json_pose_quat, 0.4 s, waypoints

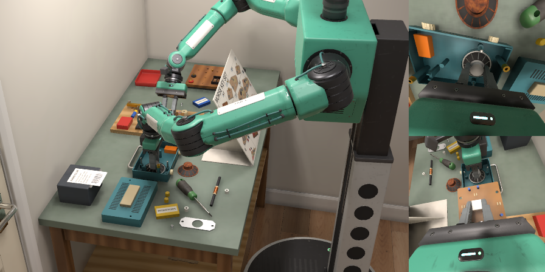R 597 -162 131, 7 70 -71, 99 -11 0, 23. L 620 12 34, 0 0 -100, 11 99 0, 31. Base. Camera 278 1639 1245, 8 -83 -55, -99 -10 0
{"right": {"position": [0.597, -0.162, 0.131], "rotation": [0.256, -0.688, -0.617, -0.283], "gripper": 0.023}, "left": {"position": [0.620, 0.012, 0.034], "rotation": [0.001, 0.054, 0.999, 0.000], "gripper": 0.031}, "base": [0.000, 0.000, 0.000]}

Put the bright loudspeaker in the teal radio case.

{"right": {"position": [0.597, -0.162, 0.132], "rotation": [0.253, -0.691, -0.615, -0.283], "gripper": 0.000}, "left": {"rotation": [-0.001, 0.058, 0.998, -0.001], "gripper": 0.048}, "base": [0.000, 0.000, -0.001]}
